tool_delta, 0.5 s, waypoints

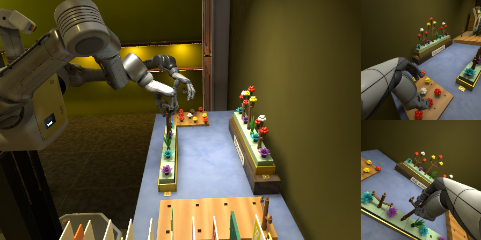R -71 404 942, 5 100 -1, 100 -5 -2, 4, tips 16 38 135, 26 58 136, 7 59 136, -11 45 65. L -12 475 1296, -9 90 -42, -91 9 40, 62, tips 12 -12 134, 25 -89 136, 7 -90 135, -11 -44 71. Base. Camera 586, -2 42 91, 100 5 0

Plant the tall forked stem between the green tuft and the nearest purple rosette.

R500506505500500505496t503506498i499497499m500497499r500500500 L500500500500500500501t500500500r500500500 B500500500
